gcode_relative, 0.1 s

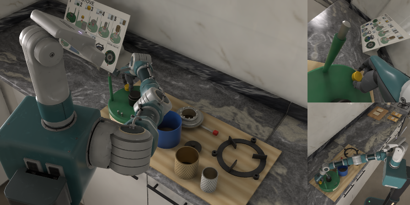R 724 78 87, 0 0 -100, 71 71 0, 15, tips 13 25 125, 16 66 125, 7 45 69, -10 42 62, -21 41 56. Base. Camera -463 -373 1150, 71 20 -68, 26 -96 0

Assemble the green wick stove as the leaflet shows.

G91 G1 X0.0 Y0.0 Z0.0 A0.0 B0.0 C0.0 S19.9
M100 (thumb) 0.0 -2.3 0.1
M100 (index) 0.3 2.5 0.1
